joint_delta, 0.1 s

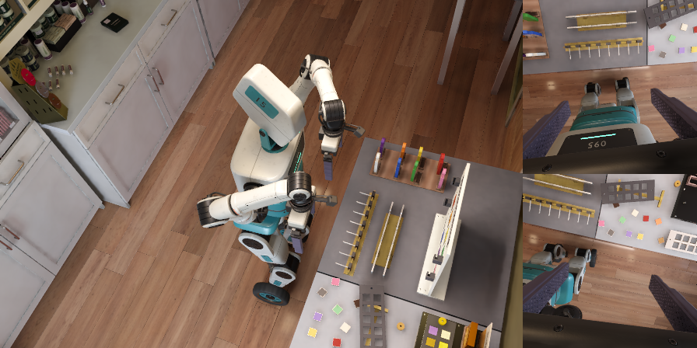R joints 10 147 21 85 -29 115 -164, 280 -340 556, 0 0 -100, 0 -100 0, 128. L joints 157 -4 -107 61 -22 106 -114, 300 -55 532, 0 0 -100, 0 -100 0, 128. Torso joints 383. Base. Camera 524 -953 1897, -27 48 -83, 94 31 -13

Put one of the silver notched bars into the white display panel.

R501498500500499500500500 L500499500499500501500500 B500500525
